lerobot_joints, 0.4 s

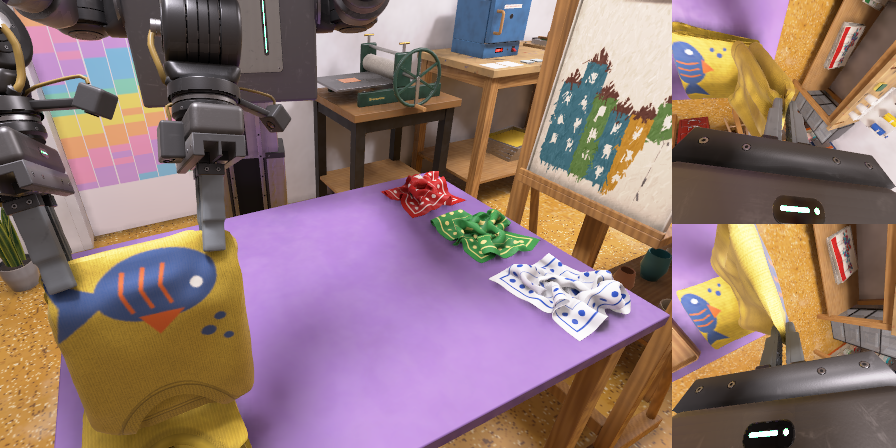R joints 113 19 -121 83 -44 6 -124, 703 -125 1103, 44 25 -86, 86 16 49, 7. L joints 107 0 -104 78 -71 -11 97, 664 1 1103, 53 -3 -85, 80 34 49, 7. Torso joints 789. Base. Camera 1032 65 1335, -84 14 -52, 17 99 0
{"right_j1.pos": 113.2, "right_j2.pos": 19.0, "right_j3.pos": -120.7, "right_j4.pos": 82.8, "right_j5.pos": -44.5, "right_j6.pos": 6.0, "right_j7.pos": -124.1, "right_grip.pos": 6, "left_j1.pos": 107.4, "left_j2.pos": -0.4, "left_j3.pos": -104.5, "left_j4.pos": 77.6, "left_j5.pos": -70.8, "left_j6.pos": -11.0, "left_j7.pos": 97.4, "left_grip.pos": 6, "t1.pos": 789.3, "forward.pos": 0.0, "left.pos": 0.0, "turn_left.pos": 0.0}

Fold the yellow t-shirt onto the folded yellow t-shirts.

{"right_j1.pos": 109.7, "right_j2.pos": 18.1, "right_j3.pos": -121.4, "right_j4.pos": 75.1, "right_j5.pos": -38.0, "right_j6.pos": 3.4, "right_j7.pos": -130.2, "right_grip.pos": 5, "left_j1.pos": 105.8, "left_j2.pos": -4.6, "left_j3.pos": -108.0, "left_j4.pos": 66.6, "left_j5.pos": -67.1, "left_j6.pos": -15.3, "left_j7.pos": 92.8, "left_grip.pos": 6, "t1.pos": 789.3, "forward.pos": 0.1, "left.pos": 0.0, "turn_left.pos": 0.0}
